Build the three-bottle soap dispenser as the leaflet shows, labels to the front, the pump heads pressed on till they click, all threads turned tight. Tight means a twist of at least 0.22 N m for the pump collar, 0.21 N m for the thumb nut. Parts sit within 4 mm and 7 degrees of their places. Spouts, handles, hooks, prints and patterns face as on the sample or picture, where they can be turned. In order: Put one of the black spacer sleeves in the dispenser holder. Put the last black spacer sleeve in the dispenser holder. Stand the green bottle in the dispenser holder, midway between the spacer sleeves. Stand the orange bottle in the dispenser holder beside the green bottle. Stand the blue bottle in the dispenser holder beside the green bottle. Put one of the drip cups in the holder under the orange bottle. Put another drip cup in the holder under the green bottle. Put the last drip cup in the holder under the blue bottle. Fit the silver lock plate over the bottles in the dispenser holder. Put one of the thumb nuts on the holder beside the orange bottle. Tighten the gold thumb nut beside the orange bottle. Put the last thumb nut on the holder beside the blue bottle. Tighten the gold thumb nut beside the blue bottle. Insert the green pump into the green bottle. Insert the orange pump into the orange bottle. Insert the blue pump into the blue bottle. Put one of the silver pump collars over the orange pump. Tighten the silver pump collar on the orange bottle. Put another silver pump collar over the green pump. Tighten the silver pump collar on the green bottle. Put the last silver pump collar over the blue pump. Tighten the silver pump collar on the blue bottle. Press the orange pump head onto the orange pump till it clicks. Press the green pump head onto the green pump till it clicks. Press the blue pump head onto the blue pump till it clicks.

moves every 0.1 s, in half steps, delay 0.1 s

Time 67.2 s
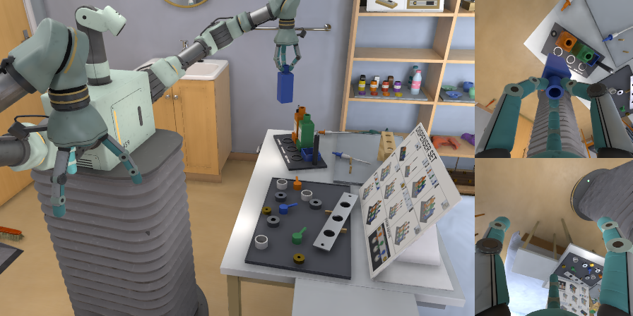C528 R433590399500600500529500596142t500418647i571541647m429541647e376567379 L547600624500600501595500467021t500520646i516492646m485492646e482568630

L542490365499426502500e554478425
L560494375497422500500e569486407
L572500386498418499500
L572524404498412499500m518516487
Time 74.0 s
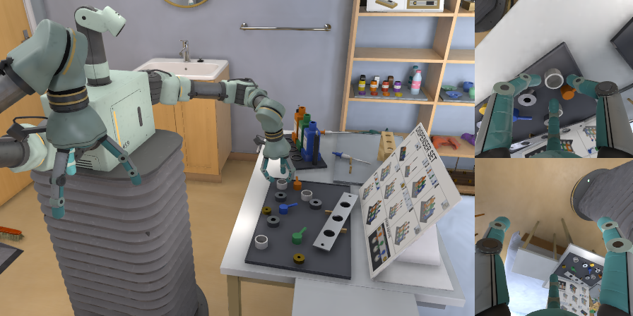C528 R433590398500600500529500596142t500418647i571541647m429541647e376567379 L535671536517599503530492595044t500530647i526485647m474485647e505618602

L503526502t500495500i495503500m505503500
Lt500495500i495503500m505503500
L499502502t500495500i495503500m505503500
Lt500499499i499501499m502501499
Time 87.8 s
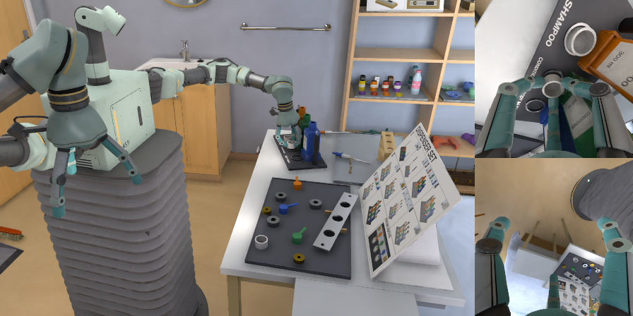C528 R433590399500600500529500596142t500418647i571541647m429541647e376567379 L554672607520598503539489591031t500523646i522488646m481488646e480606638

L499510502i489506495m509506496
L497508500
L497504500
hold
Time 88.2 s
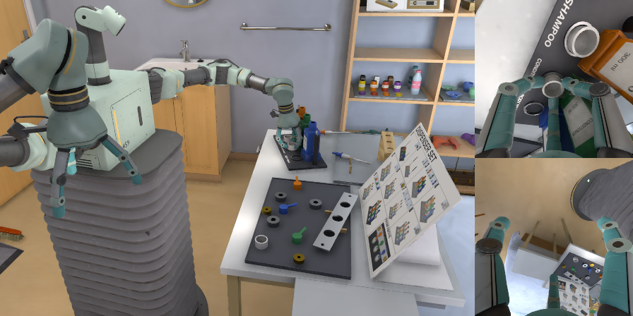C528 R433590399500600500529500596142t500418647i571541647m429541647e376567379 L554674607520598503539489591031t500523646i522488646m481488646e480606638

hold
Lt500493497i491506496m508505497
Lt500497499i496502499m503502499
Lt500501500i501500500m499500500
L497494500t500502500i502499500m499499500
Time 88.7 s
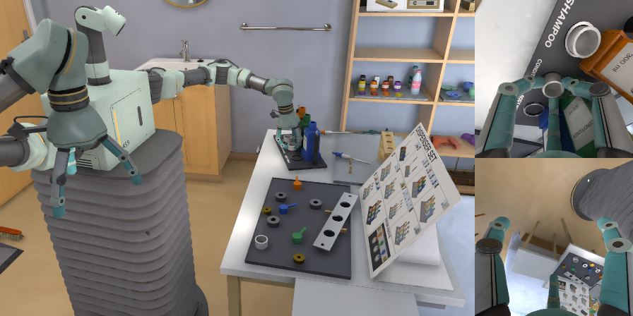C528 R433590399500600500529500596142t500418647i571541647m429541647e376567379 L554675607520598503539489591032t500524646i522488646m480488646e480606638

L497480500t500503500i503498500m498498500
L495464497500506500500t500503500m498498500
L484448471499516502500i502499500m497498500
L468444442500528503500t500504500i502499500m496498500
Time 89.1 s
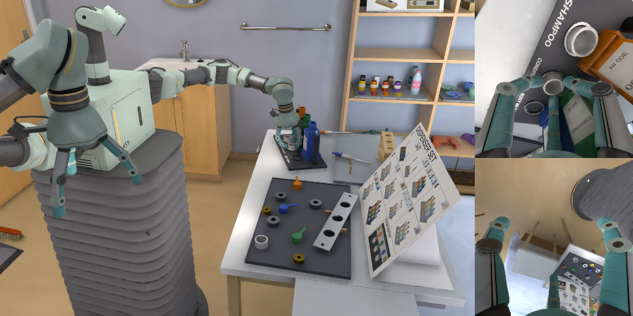C528 R433590399500600500529500596142t500418647i571541647m429541647e376567379 L554671607520598503540489591038t500527647i524486646m478487647e480605638

L454458410500534503500t500504500i503499500m495498500
L443478390502536504500i502499500
L436494380502536504500t500502500e525498479
L435500377502534504500e534496470
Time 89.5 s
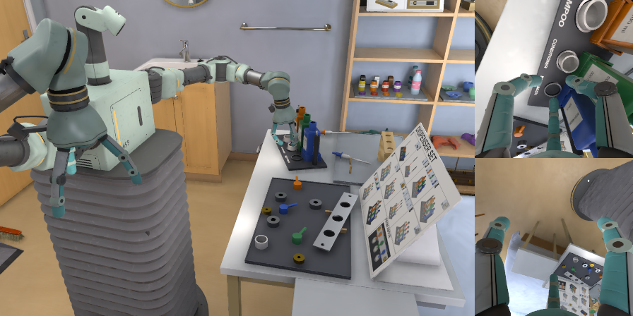C528 R433590399500600500529500596142t500418647i571541647m429541647e376567379 L546665592518598500557490582046t500531647i527485646m473485647e482604636

L435500377500536503500
L435500377499536504500
L438500377499540504500
L442502375499542504500
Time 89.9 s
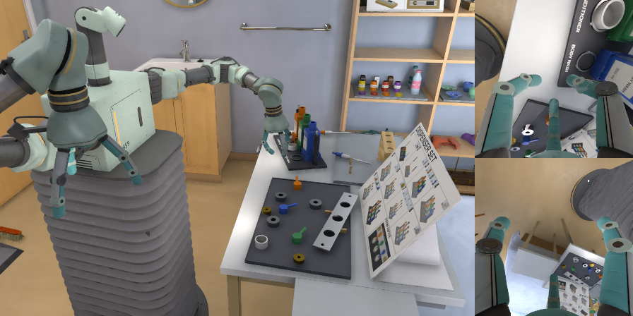C528 R433590399500600500529500596142t500418647i571541647m429541647e376567379 L536666571516599497573490568047t500532647i527485646m473484647e489603630

L448502374500542503500
L452502372499540502500
L456500370499538502500
L458502369499538502500
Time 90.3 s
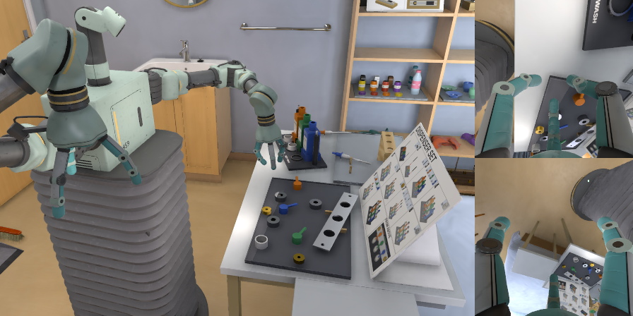C528 R433590398500600500529500596142t500418647i571541647m429541647e376567379 L527666549514599494587491548047t500532647i527485646m473484647e498605618

L461502369499536502500
L464502368499536502500
L470500367497534500500
L472500367497534500500
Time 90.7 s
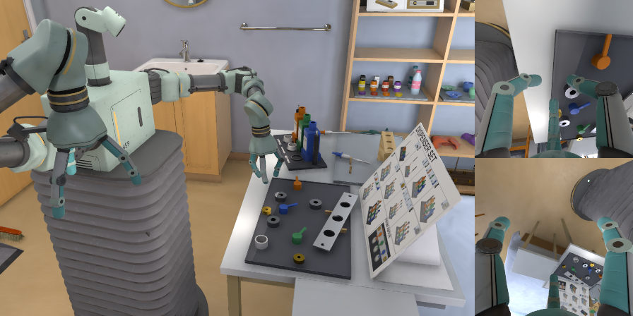C528 R433590398500600500529500596142t500418647i571541647m429541647e376567379 L521667527511599491595492529047t500532647i527485646m473484647e507607599

L475500367497532500500
L475500367497532500500
L478500366497530498500
L481500366497530498500
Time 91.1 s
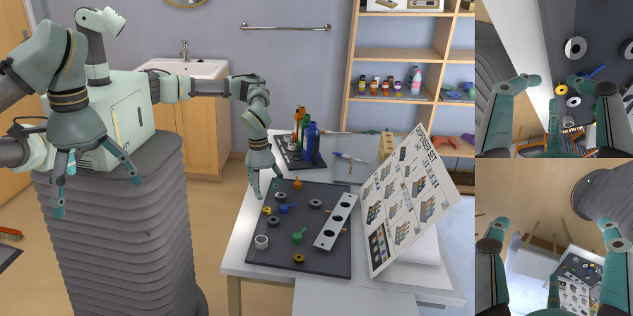C528 R433590398500600500529500596142t500418647i571541647m429541647e376567379 L517667503508599488599493510047t500532647i527485646m473484647e512608578

L483500365497530498500
L483500365496530499500
L485500366496530499500
L487500375497528498500
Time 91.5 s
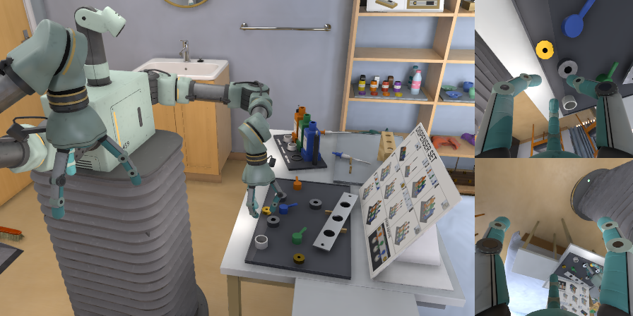C528 R433590398500600500529500596142t500418647i571541647m429541647e376567379 L515668480507599486599492493047t500532647i527485646m473484647e512608557

L490500397497524498500
L492500425498518499500
L495498459498512499500
hold
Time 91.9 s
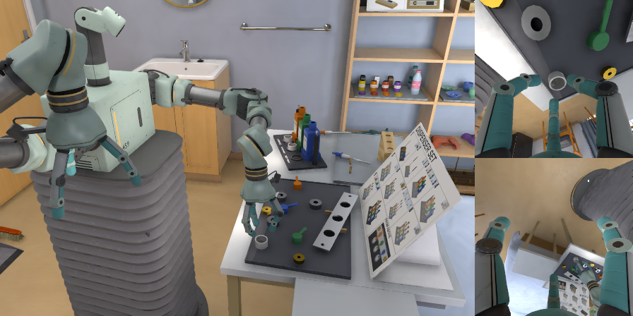C528 R433590398500600500529500596142t500418647i571541647m429541647e376567379 L513669463505599484598492479047t500532647i527485646m473484647e509608542

hold
hold
hold
hold
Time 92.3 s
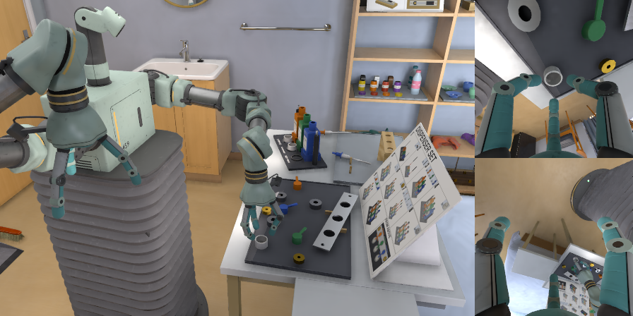C528 R433590398500600500529500596142t500418647i571541647m429541647e376567379 L513668462505598483597491478047t500532647i527485646m473484647e509608542

hold
hold
L498498506
hold
hold
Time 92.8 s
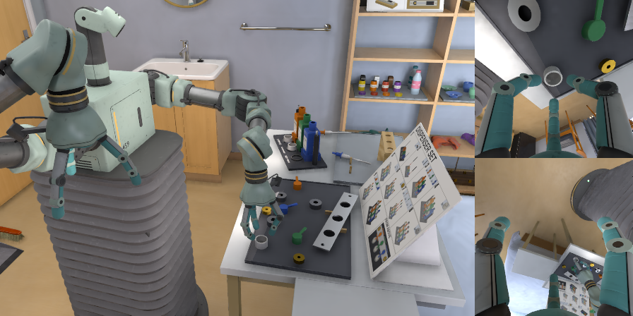C528 R433590398500600500529500596142t500418647i571541647m429541647e376567379 L513668462505598483597491478047t500532647i527485646m473484647e509608542

hold
hold
L500512503
L503526502499498502500t500496500i497501500m504502500
L504538501t500495500i496502500
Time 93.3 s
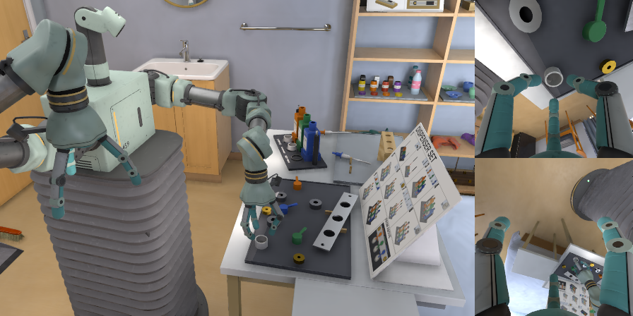C528 R433590398500600500529500596142t500418647i571541647m429541647e376567379 L513670462505598483597491478047t500532647i527485646m473484647e509609542

L504536498t500495500m504502500
L501526498t500495500i497502500m504502500
Lt500495500i497502500m504502500
Lt500495500i497502500m504503500
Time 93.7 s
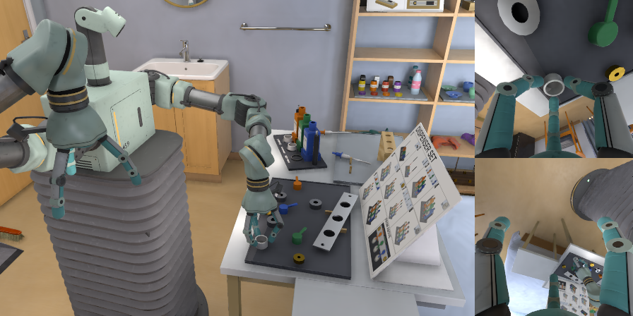C528 R433590398500600500529500596142t500418647i571541647m429541647e376567379 L514676461505598483597492479036t500525647i523487646m477487647e509612542

Lt500499500i497502500m504503500
Lt500498499i498501499m503502499
Lt500494497i494503497m507504496
Lt500490496i490506495m511506494
hold
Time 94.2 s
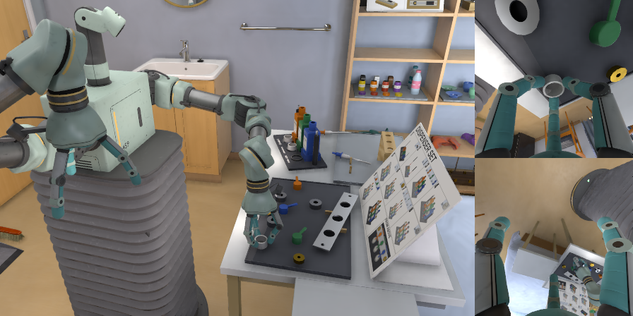C528 R433590398500600500529500596142t500418647i571541647m429541647e376567379 L514676461505598483597492479032t500523646i522488646m480488646e509612542

L500490503500498500500i490506496
L499476504500494500500m510506496
L502458514500486500500
L506442529503472500500
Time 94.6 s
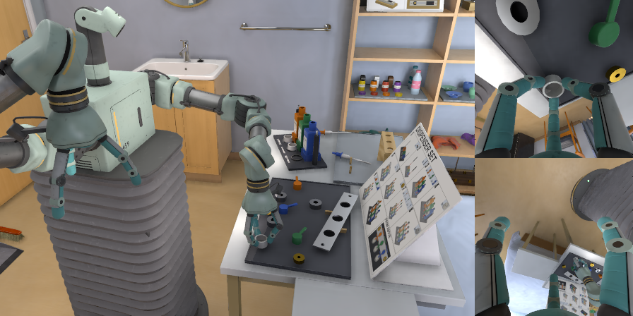C528 R433590398500600500529500596142t500418647i571541647m429541647e376567379 L514674462505598483598492481031t500523646i522488646m480488646e509611542

L516438556503462500500
L526444587503456500500
L534458613502458501500
L540472630502462501500
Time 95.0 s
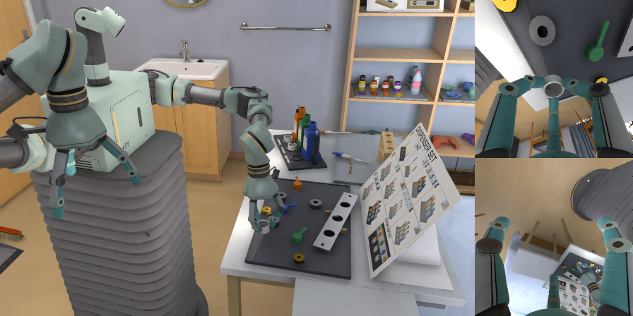C528 R433590398500600500529500596142t500418647i571541647m429541647e376567379 L517665471508599486600492501031t500523646i522488646m480488646e512605553

L542482634502466501500
L543490636502468501500
L541496635502468501500
L541500635502466501500
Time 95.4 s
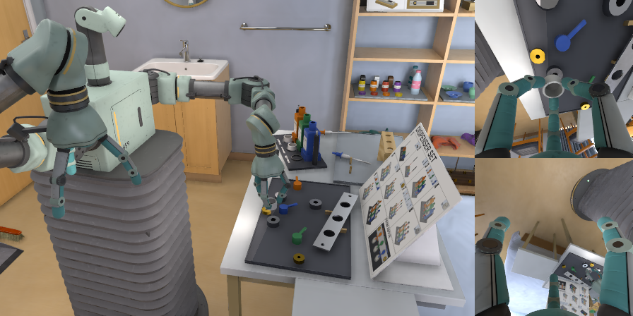C528 R433590398500600500529500596142t500418647i571541647m429541647e376567379 L524662494510599488597492522031t500523646i522488646m480488646e513604573

L541502635500464500500
L543502636501464498500
L543502636501464498500
L543502636501462498500
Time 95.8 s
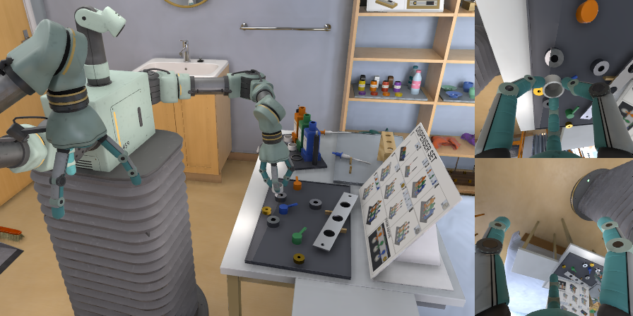C528 R433590398500600500529500596142t500418647i571541647m429541647e376567379 L532663516513599491591492541031t500523646i522488646m480488646e510604593

L543502636501462498500
L543500636501462498500
L543500636501464498500
L543502636500466497500
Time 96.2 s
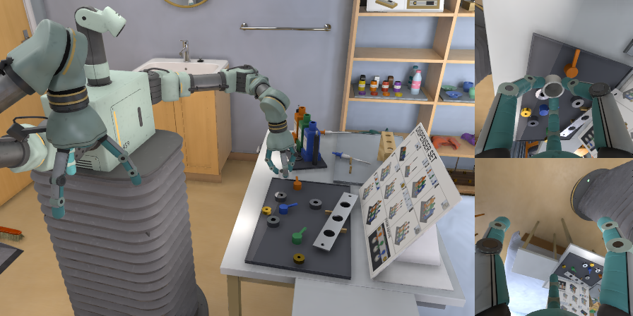C528 R433590398500600500529500596142t500418647i571541647m429541647e376567379 L539663539515599495580491560031t500523646i522488646m480488646e503604610

L541504635500468497500
L541504635500472497500
L541506635500472497500
L541510635498470496500
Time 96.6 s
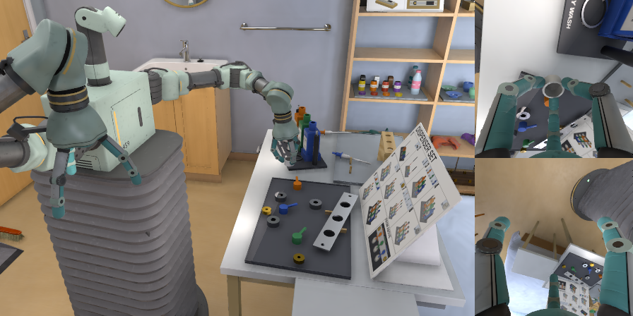C528 R433590398500600500529500596142t500418647i571541647m429541647e376567379 L546664562517598497567491573031t500523646i522488646m480488646e495604623

L540518627498464496500
L536526612499460494500
L527528583499460494500
L515524550499468494500
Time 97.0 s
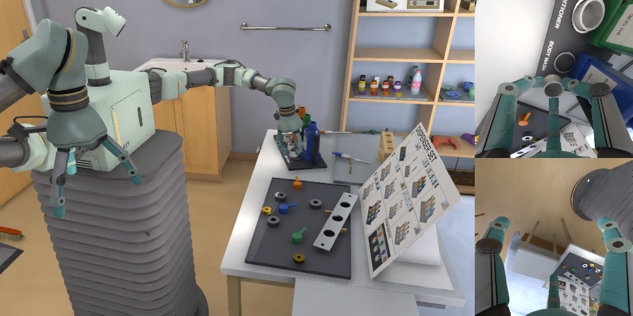C528 R433590399500600500529500596142t500418647i571541647m429541647e376567379 L553668583519598500550490586031t500523646i522488646m480488646e488606630

L505516523500478497500
hold
L497502500
hold
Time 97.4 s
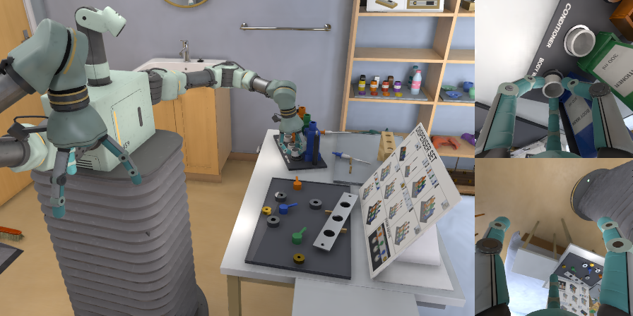C528 R433590399500600500529500596142t500418647i571541647m429541647e376567379 L554671587521598502539490592031t500523646i522488646m480488646e488607631

hold
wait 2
L497498498i489505496m510505496
hold
hold
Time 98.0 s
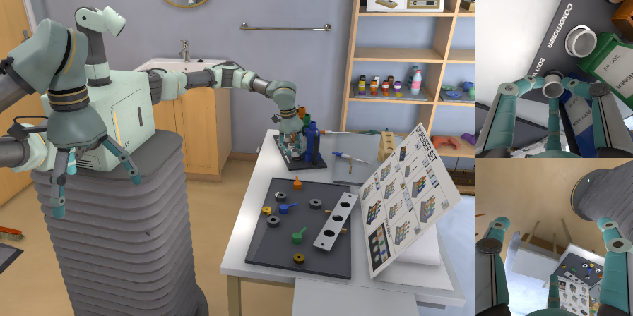C528 R433590399500600500529500596142t500418647i571541647m429541647e376567379 L554671587521598502539490591031t500522646i521488646m480488646e488607631

hold
L500498500
L503500500
L506502502
L508506503
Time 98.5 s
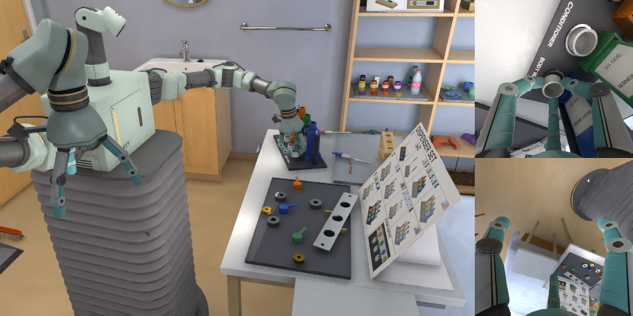C528 R433590399500600500529500596142t500418647i571541647m429541647e376567379 L555671587521598502539490591031t500522646i521487646m480488646e488608630

L506508502499500502500
L503510502
L500510500
L499510502
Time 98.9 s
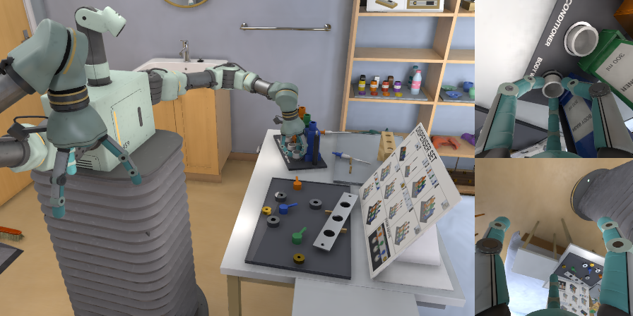C528 R433590399500600500529500596142t500418647i571541647m429541647e376567379 L556673587520598502539491591031t500522646i521487646m480488646e489609630

hold
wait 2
Lt500493497i490505496m509505496
Lt500497499i496502499m504502499
Lt500501500i501500500m499500500
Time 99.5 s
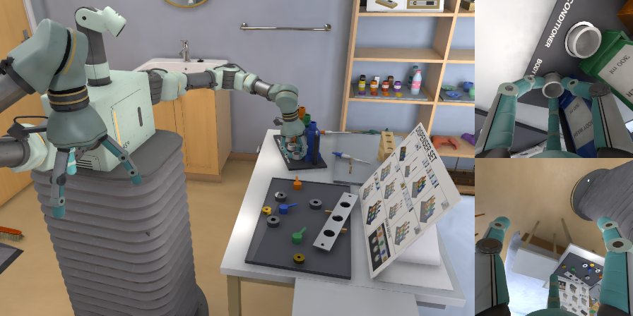C528 R433590399500600500529500596142t500418647i571541647m429541647e376567379 L556674587520598501539491591031t500522646i521487646m480488646e489609629

L497494500t500502500i502499500m499499500
L497482500t500503500i503499500m498499500e504484498
L497462500t500503500i502498500m498499500e503478500
L500428500i502499500m498499500
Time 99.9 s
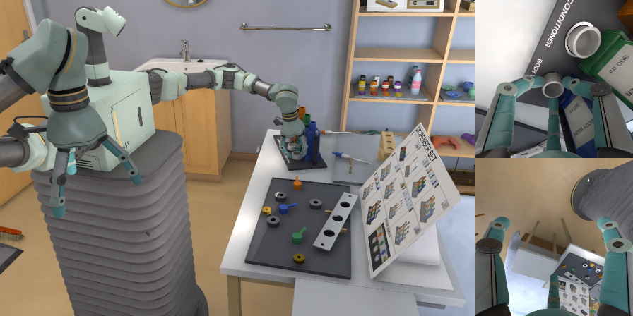C528 R433590399500600500529500596142t500418647i571541647m429541647e376567379 L556673587520598502539491591036t500525646i524486646m478487646e489607630

L497398500t500503500i500499500m498499500
L497376500m498499500
L497366500
L497366500i500501500
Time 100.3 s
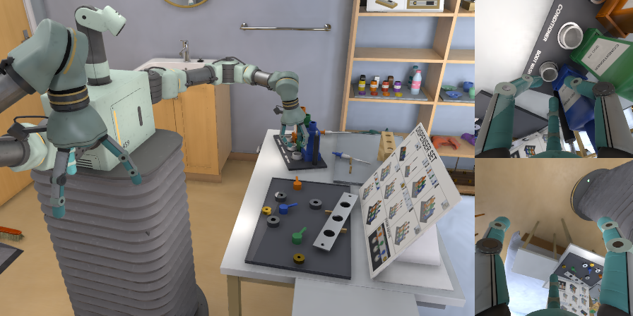C528 R433590399500600500529500596142t500418647i571541647m429541647e376567379 L556657587520598501539491591041t500528646i525485646m476486646e489600630

L500372500
L497396500i501500500
L497424500
L497456500
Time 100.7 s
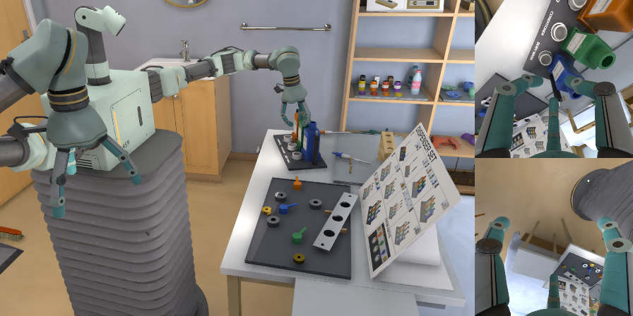C528 R433590398500600500529500596142t500418647i571541647m429541647e376567379 L556637587520598501539491591041t500529646i525486646m475485647e489592629

hold
hold
hold
hold
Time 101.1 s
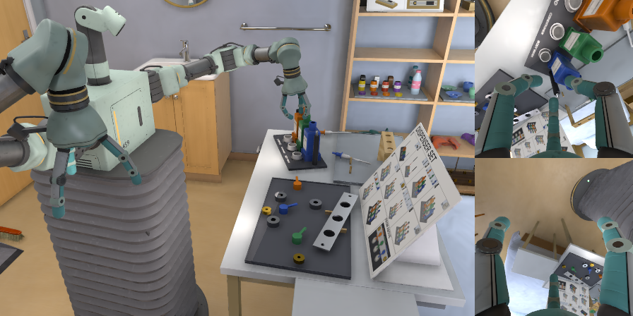C528 R433590399500600500529500596142t500418647i571541647m429541647e376567379 L556633587520598502539491592042t500529646i525485646m475485647e490590629

B504500500
B514499499
B527498498
B538498498
B542498498
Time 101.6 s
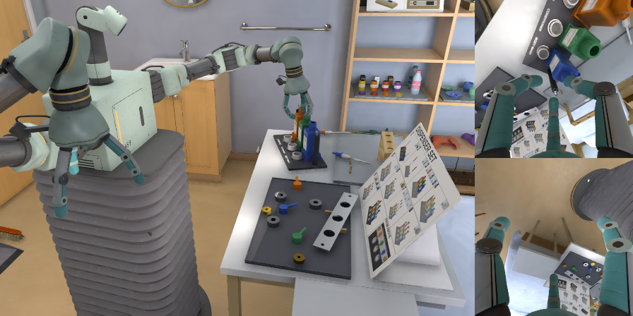C528 R437589396500600500529500596142t500418647i571541647m429541647e384567376 L561633585521598501539491591042t500529646i525485646m475485647e499590625

L506502499500500500500 B539498498
B529498498
B515499499
hold
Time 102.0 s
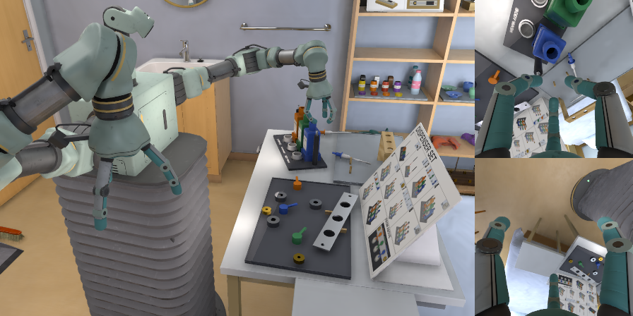C528 R454590390499600500530500595142t500418647i571541647m429541647e395567372 L578635578520598501540491591042t500529646i525485646m475485647e511590621

hold
hold
hold
hold
